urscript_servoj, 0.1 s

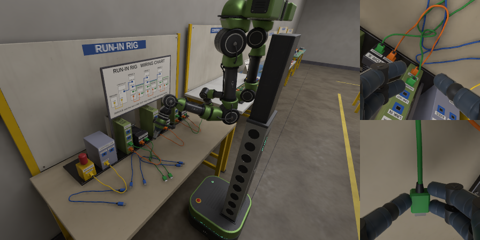R joints -8 -11 95 -19 -105 -17, 394 -230 86, 32 -8 -94, 84 48 25, 17, tips 0 -17 144, 12 17 146, -12 16 147. L joints 42 -16 125 -20 -86 -100, 346 449 243, 41 -7 -91, -41 87 -26, 31, tips 0 24 145, 12 -23 147, -12 -23 146. Torso joints 817. Base. Camera -258 1066 843, 50 -71 -50, -80 -60 5
servoj([-0.1408, -0.1907, 1.6663, -0.3399, -1.8296, -0.2917]) # right
rq_move(222) # right
set_thumb([0.000, -0.017, 0.144]) # right
set_index([0.012, 0.017, 0.146]) # right
set_middle([-0.012, 0.016, 0.147]) # right
servoj([0.7363, -0.2710, 2.1754, -0.3486, -1.4953, -1.7474]) # left
rq_move(193) # left
set_thumb([0.000, 0.024, 0.145]) # left
set_index([0.012, -0.023, 0.147]) # left
set_middle([-0.012, -0.023, 0.146]) # left
set_torso([0.817])
set_base([0.000, 0.000, 0.0000])

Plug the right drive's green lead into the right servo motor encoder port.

servoj([-0.2326, -0.1862, 1.6847, -0.5296, -1.7289, -0.5667]) # right
rq_move(252) # right
set_thumb([0.000, -0.008, 0.141]) # right
set_index([0.012, 0.009, 0.143]) # right
set_middle([-0.012, 0.006, 0.143]) # right
rq_move(194) # left
